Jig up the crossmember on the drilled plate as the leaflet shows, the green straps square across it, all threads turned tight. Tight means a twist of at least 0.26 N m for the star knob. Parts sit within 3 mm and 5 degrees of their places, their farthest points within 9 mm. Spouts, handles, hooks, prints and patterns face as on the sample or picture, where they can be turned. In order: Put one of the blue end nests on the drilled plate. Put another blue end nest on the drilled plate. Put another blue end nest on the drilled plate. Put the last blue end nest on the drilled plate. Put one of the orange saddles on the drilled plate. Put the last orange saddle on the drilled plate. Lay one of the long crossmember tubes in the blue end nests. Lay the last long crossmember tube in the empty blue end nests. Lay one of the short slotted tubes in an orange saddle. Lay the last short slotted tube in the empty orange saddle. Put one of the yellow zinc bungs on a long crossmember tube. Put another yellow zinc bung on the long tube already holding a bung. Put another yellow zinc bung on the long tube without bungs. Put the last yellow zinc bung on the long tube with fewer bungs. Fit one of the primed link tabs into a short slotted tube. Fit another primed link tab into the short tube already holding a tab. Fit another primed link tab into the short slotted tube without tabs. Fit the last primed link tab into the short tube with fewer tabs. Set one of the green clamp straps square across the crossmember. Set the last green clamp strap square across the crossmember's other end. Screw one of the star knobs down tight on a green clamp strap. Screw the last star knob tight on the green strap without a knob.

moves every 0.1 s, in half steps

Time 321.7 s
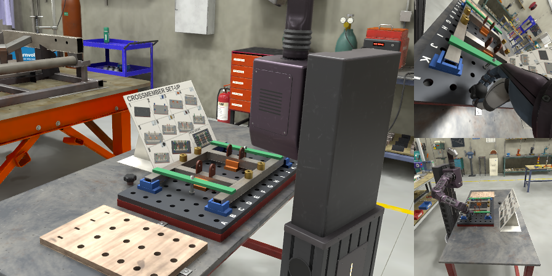C518 R563631644500600500415500447031t512517604i519561605m505561605r492535547l482535543e618563610

hold
hold
hold
hold
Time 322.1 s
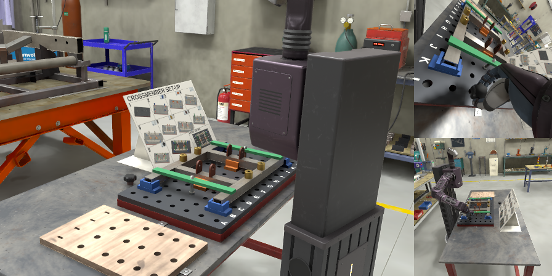C518 R562630644500600500415500447031t512517604i519561605m505561605r492535547l482535543e618563609

R498478497
R493456493500502500500
R479432485500510500500
R462422474500518500500
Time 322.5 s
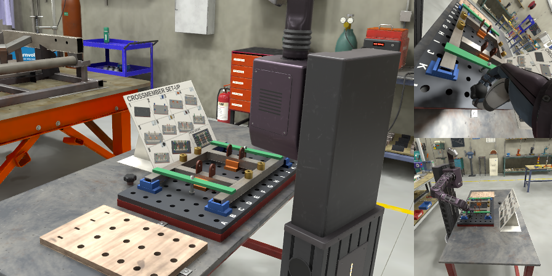C518 R561623643500600500414500450031t512517604i519561605m505561605r492535547l482535543e620560608

R443434462498528501500
R428456453497534502500
R421482448496538500500
R423498452497536499500
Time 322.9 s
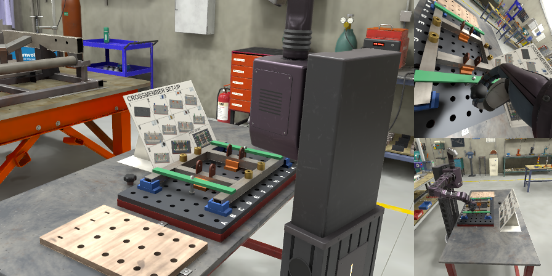C518 R548614634500600499405500469031t512517604i519561605m505561605r492535547l482535543e622558607

R433508457497532499500
R447514465498526501500
R465518475498516501500
R482520486498508501500
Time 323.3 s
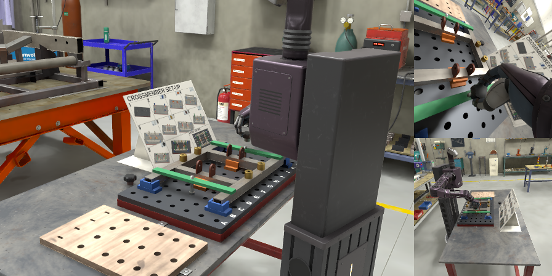C518 R537616628500600498401500486031t512517604i519561605m505561605r492535547l482535543e619559609

R491516494498504501500
R498510497
hold
R499500498
